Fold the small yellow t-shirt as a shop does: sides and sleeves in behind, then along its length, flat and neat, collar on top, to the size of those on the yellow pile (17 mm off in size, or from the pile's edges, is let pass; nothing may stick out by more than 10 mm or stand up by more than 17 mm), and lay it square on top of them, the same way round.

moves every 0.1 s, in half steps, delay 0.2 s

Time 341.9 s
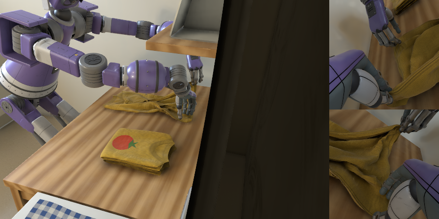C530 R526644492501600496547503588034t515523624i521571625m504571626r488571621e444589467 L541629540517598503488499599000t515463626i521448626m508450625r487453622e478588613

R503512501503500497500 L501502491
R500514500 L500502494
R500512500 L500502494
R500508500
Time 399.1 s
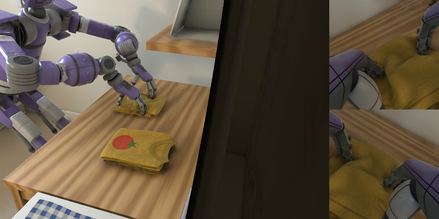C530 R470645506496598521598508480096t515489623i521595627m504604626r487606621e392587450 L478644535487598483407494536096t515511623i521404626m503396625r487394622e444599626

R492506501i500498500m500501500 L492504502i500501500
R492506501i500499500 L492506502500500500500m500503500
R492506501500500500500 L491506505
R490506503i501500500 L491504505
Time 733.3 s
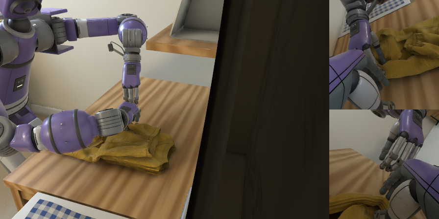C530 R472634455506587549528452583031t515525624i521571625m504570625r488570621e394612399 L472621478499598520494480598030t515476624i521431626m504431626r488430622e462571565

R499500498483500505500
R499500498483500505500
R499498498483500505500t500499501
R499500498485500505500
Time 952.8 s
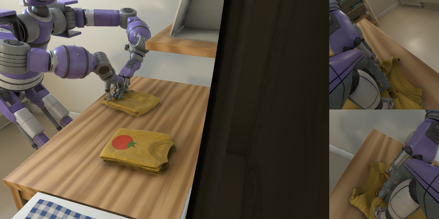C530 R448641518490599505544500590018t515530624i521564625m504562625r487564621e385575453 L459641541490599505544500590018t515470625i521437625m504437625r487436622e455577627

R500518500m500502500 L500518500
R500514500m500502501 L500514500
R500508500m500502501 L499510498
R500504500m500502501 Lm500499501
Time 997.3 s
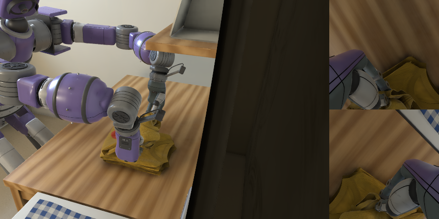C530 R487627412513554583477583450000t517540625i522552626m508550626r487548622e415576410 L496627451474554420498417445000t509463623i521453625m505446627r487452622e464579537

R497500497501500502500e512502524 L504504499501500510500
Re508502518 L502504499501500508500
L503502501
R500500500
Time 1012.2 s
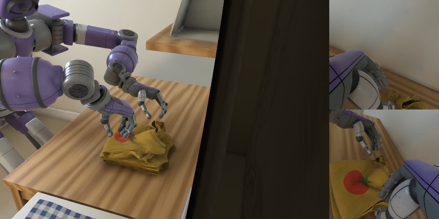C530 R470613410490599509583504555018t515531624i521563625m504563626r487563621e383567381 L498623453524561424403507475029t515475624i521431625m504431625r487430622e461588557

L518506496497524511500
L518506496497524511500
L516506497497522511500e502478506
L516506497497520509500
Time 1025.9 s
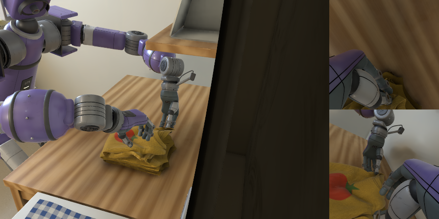C530 R486620411517595527565468569030t515525624i521570625m504570625r487570621e391583377 L509634448482547413486412455000t514463625i522450626m505450627r487453621e473585541

R537520497515486482500
R532518496515488482500
R530518497514490485500
R526514496511492488500
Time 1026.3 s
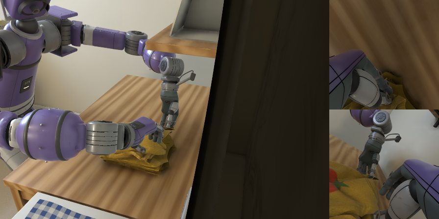C530 R494624411526587541551452571030t515525624i521570625m504570625r487570621e400591384 L509634448482547413486412455000t514463625i522450626m505450627r487453621e473585541

R521512500508492491500
R513510500506494494500
R508506499504498494500
R504502499501500497500
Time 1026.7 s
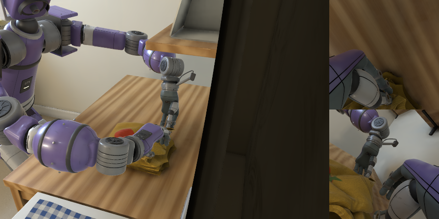C530 R499627411530582549543443570030t515525624i521570625m504570625r487570621e409594391 L509634448482547413486412455000t514463625i522450626m505450627r487453621e473585541

hold
hold
hold
R500502500502498499500t500494500i500506500m500506500r500506500
R501504502504498499500t500488500i500511500m500511500r500512500
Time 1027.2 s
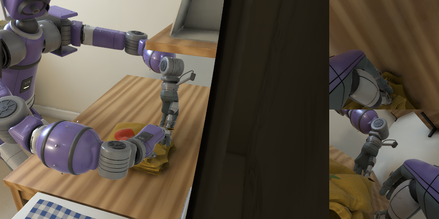C530 R499627411530581549543442569030t515525624i521570625m504570625r487570621e409594392 L509634448482547413486412455000t514463625i522450626m505450627r487453621e473585541

R502504506505498496500t500488500i500511500m500511500r500512500
R502506508507496496500e512514519
R503508510507494496500e519510527
R504510511507496496500
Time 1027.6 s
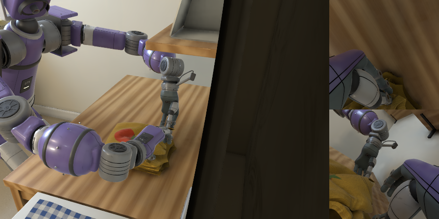C530 R500628411531579552540439568052t514514624i521580625m504580625r487581622e412596395 L509634448482547413486412455000t514463625i522450626m505450627r487453621e473585541

R504510513505496496500
R502512514504498499500
R502510514
R504512511
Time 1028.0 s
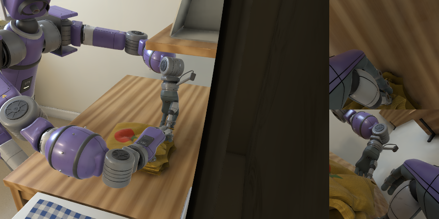C530 R500630414531576557536435567055t515512624i521581625m504582625r487582621e415597399 L509634448482547413486412455000t514463625i522450626m505450627r487453621e473585541

R504510511
R504510513
R504506513
R504506513
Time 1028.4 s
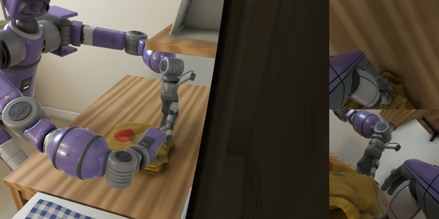C530 R501632417532575557536434566054t515513624i521581625m504582625r487582621e415599400 L509634448482547413486412455000t514463625i522450626m505450627r487453621e473585541

R504504511t501498500
R504502511
R504502511t501497500
R504502511
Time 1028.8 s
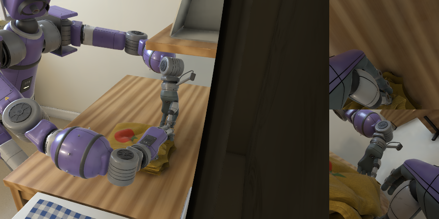C530 R502632420531576557537435566054t515513624i521581625m504582625r487582621e414600400 L509634448482547413486412455000t514463625i522450626m505450627r487453621e473585541

R505500509
R505500509t500497500
R505500509
R505500509
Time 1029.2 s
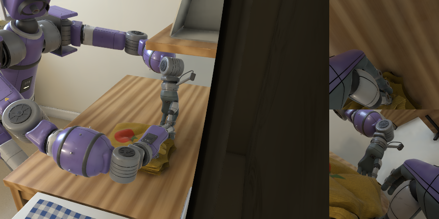C530 R503632422531576557537435566055t515512624i521581625m504582625r487582621e415600400 L509634448482547413486412455000t514463625i522450626m505450627r487453621e473585541

R502500508
R502498506
hold
hold
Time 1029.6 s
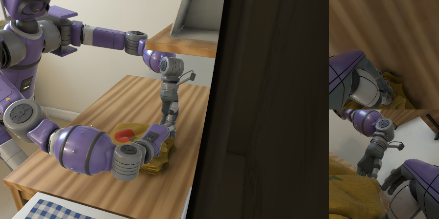C530 R503632424531576557537435566056t515511624i521581625m504582625r487582621e415600400 L509634448482547413486412455000t514463625i522450626m505450627r487453621e473585541

Rt500500501
hold
Rt500502500i500498500m500498500r500498500
Rt500504499i500495500m500495500r500495500
R499502498
R499500496t500505500i500495500m500496500r500495500
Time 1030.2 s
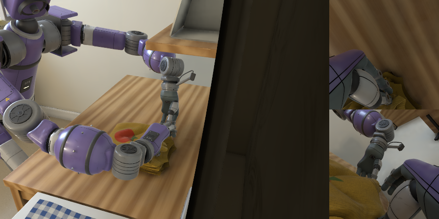C530 R504632424532576557537435566053t515512624i521580625m504580625r487581622e415600400 L509634448482547413486412455000t514463625i522450626m505450627r487453621e473585541

R498496494t500504500i500496500m500496500r500495500
R498496494t500504500i500496500m500496500r500495500
R496496495t500504500i500496500m500496500r500495500
R498496494t500504500i500496500m500496500r500495500
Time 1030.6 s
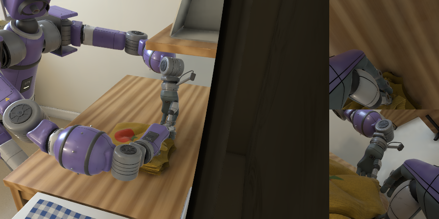C530 R503632423532576557537434566042t515517624i521574625m504574625r487574622e414600400 L509634448482547413486412455000t514463625i522450626m505450627r487453621e473585541

R498496494t500504500i500496500m500496500r500495500
R498496494t500504500i500496500m500496500r500495500
R498496494t500504500i500496500m500496500r500495500
R498498494t500504500i500496500m500496500r500495500
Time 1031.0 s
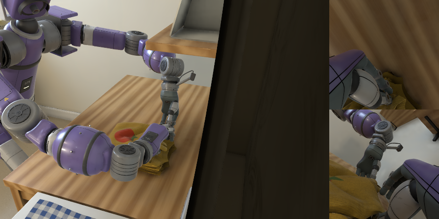C530 R503631421532576557537434566033t515522624i521569625m504570625r487568622e414600399 L509634448482547413486412455000t514463625i522450626m505450627r487453621e473585541

R498500494t500504500i500496500m500496500r500495500
R496502495t500504500i500496500m500496500r500495500
R497502497t499504500i500496500m500496500r500495500
R496504495t499504500i500496500m500496500r500495500
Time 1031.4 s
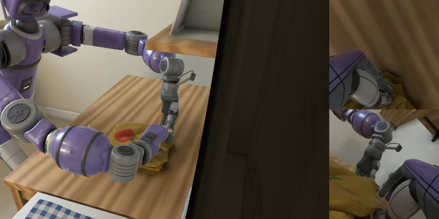C530 R502631420532576557537434566024t516526624i521564625m504565625r487562622e414600399 L509634448482547413486412455000t514463625i522450626m505450627r487453621e473585541

R498504494t500504500i500496500m500496500r500495500
R499504496t500504500i500496500m500496500r500495500
R499504498t500505500i500496500m500496500r500495500
R497504497i500496500m500496500r500495500
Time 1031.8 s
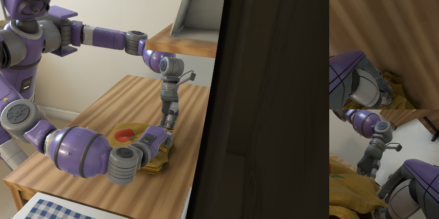C530 R502631419532575557536434566014t515531624i521560625m504560625r487556622e414600399 L509634448482547413486412455000t514463625i522450626m505450627r487453621e473585541

Rt500505500i500496500m500496500r500495500
R499502498t500505500i500495500m500495500r500495500
Rt500505500i500495500m500495500r500495500
Rt500505500i500495500m500495500
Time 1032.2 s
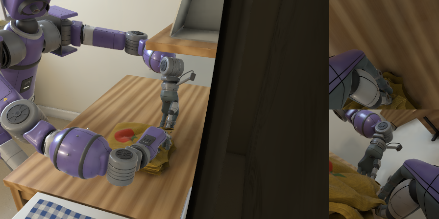C530 R501632419532576557537434566005t515536624i521555625m504555625r487550622e414600399 L509634448482547413486412455000t514463625i522450626m505450627r487453621e473585541

R500498500t500506500i500494499m500495500
Rt500507499i500493498m500494499
Rt501510497m500497498
Rt503525490i498485494m501492496
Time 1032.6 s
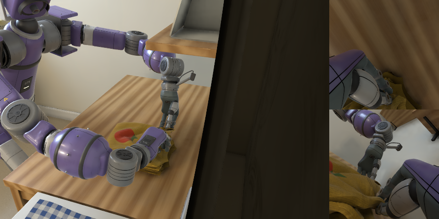C530 R501632419532576557537434566002t515536626i521553626m504551626r487547622e414600399 L509634448482547413486412455000t514463625i522450626m505450627r487453621e473585541

Rt505538482i497478490m501489494
Rt505542478i497475488m501487493
hold
Ri497474487
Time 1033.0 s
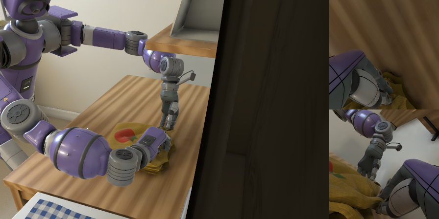C530 R501632419532576557537434566000t515538625i521553626m504550626r487547622e414600399 L509634448482547413486412455000t514463625i522450626m505450627r487453621e473585541

Rt504540478
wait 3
R499500498502502499500
R498500494502504499500
R498502492502506499500
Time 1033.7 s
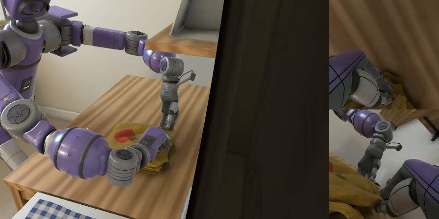C530 R501632418532575558537434566000t516538625i522553626m508551626r487547622e414600399 L509634448482547413486412455000t514463625i522450626m505450627r487453621e473585541

R498502492502508499500
R498502492502510499500
R496502489499510498500
R496502489501510497500
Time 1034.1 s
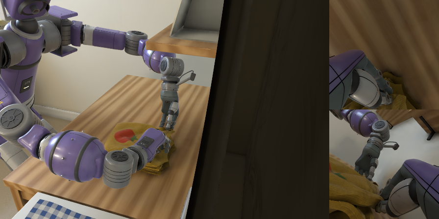C530 R501632417536574557540433562000t516538625i522553626m508551626r487547622e409603396 L509634448482547413486412455000t514463625i522450626m505450627r487453621e473585541

R498500488502512499500
R496502489502512499500
R497500490501510497500
R497502490501510497500
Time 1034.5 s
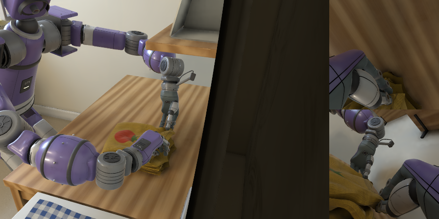C530 R501632414541574554545432558000t516538625i522553626m508551626r487547622e403605392 L509634448482547413486412455000t514463625i522450626m505450627r487453621e473585541

R498500492502508499500
R498502492502506499500
R498500494500506500500
R499500496500504500500
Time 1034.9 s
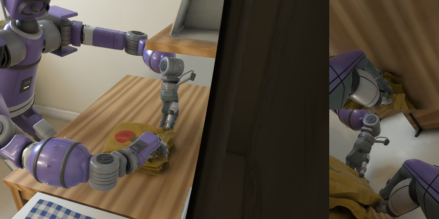C530 R500633412545573552548431555000t516538625i522553626m508551626r487547622e400607390 L509634448482547413486412455000t514463625i522450626m505450627r487453621e473585541

hold
hold
hold
hold
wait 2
